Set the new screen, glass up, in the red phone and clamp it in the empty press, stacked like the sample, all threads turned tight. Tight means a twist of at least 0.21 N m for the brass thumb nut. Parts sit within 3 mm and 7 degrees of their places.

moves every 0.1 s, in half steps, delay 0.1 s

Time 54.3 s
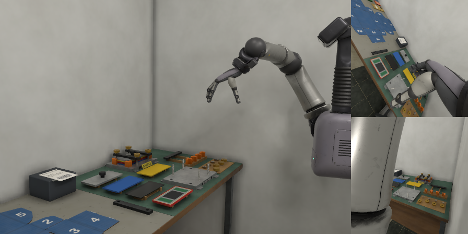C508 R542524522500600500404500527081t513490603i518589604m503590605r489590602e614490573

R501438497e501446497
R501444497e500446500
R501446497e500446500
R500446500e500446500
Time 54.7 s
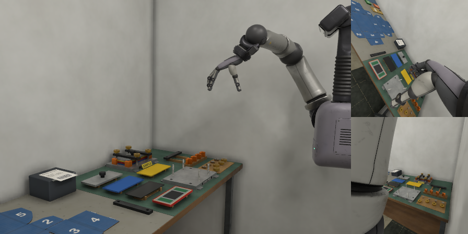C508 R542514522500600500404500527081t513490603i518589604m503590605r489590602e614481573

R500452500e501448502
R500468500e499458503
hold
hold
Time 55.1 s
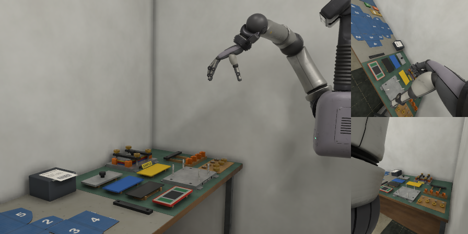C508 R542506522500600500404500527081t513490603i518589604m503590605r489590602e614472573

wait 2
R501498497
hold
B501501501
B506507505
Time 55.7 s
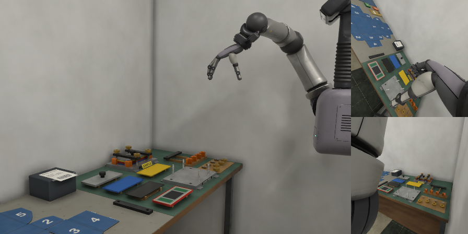C508 R542505522500600500404500527081t513490603i518589604m503590605r489590602e614471573

B515518512
B524530520
B531539526
B535545529
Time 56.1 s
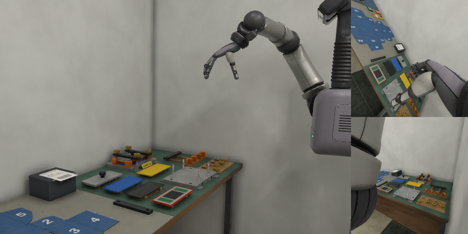C508 R533505511500600499403500523081t513490603i518589604m503590605r489590602e599471562

B535545529
B532542527
B527534523
B519524516
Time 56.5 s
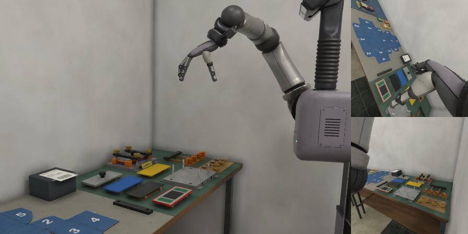C508 R513506485500600500401500514081t513490603i518589604m503590605r489590602e577471544

B510512508
hold
hold
hold
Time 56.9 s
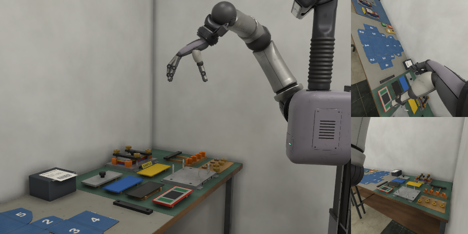C508 R509505478500600500401500512081t513490603i518589604m503590605r489590602e574471540

hold
hold
hold
hold
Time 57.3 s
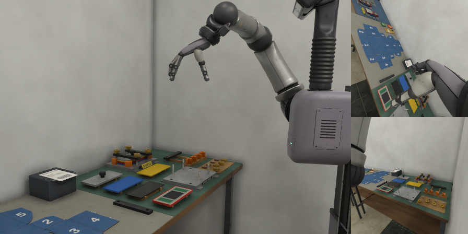C508 R510505479500600500401500512081t513490603i518589604m503590605r489590602e574471541

hold
hold
Rr500497501
Ri501500500m501500500r500480499
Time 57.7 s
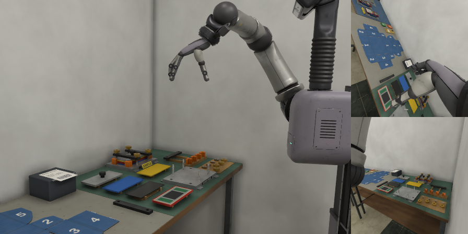C508 R510505480500600500401500512081t513490603i518589604m503590605r489590602e574471541

Ri502500500r501451484
Rm502500500r502449462
Rr502467457
hold
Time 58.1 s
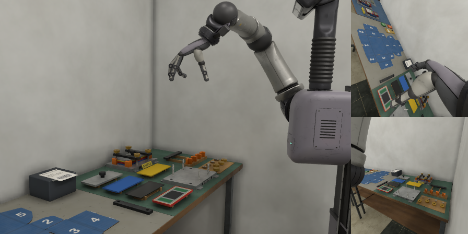C508 R510505480500600500401500512081t513490603i520589604m505590605r491537577e574471541

Rr501500487
Rr500501495
R498504501
R493516510500502500500
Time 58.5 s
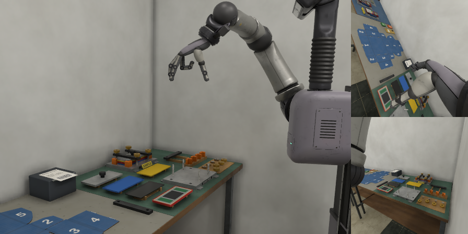C508 R510505479500600500401500512081t513489603i520589604m505590605r492534557e574471541

R484536523500506500500
R470564542500510500500
R460592557500512500500
R452612569500516500500
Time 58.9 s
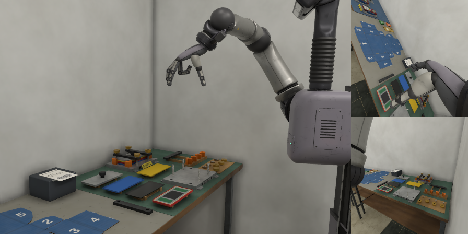C508 R507510483500600500401500515081t513489603i520589604m505590605r491534556e573472543

R449622573500516500500
R448628575500516500500
R449630573500516500500
R451632572500516500500
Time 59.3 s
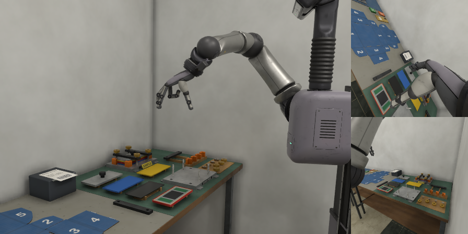C508 R498533497500600500403500525081t513489603i520589604m505590605r491534556e567479551

R453632571500516500500
R452632569503516501500
R452632569503516501500
R453634567501516502500
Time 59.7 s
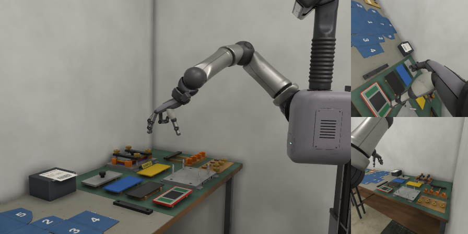C508 R489556509500600500406500534081t513489603i520589604m505590605r491534556e560487553

R455634566500516500500
R457636565500516500500
R457634565500514500500
R460630562501514502500
